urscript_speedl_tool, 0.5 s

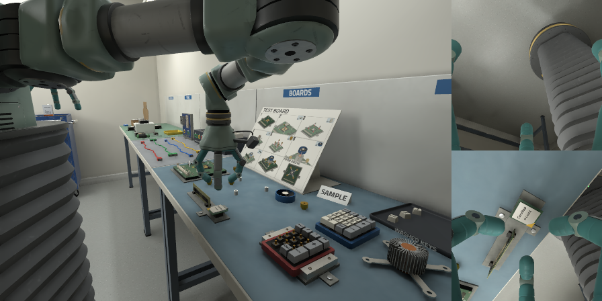R -18 206 526, 0 100 0, -88 0 -48, 52, tips 0 -34 135, 29 17 135, -29 17 135. L -587 17 768, 0 100 0, 100 0 -1, 142, tips 0 82 147, 71 -41 147, -71 -41 147. Base. Camera 300, 0 22 97, 100 1 0

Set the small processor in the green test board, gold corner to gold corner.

speedl(in_tool([-0.009, 0.006, 0.046, 0.00, 0.00, 0.00]), a=5) # right
rq_move(163) # right
set_thumb([0.000, 0.000, 0.000]) # right
set_index([0.000, 0.000, 0.000]) # right
set_middle([0.000, 0.000, 0.000]) # right
speedl(in_tool([0.000, 0.000, 0.000, 0.00, 0.00, 0.00]), a=5) # left
rq_move(0) # left
set_thumb([0.000, 0.000, 0.000]) # left
set_index([0.000, 0.000, 0.000]) # left
set_middle([0.000, 0.000, 0.000]) # left
set_base([0.000, 0.000, 0.000])
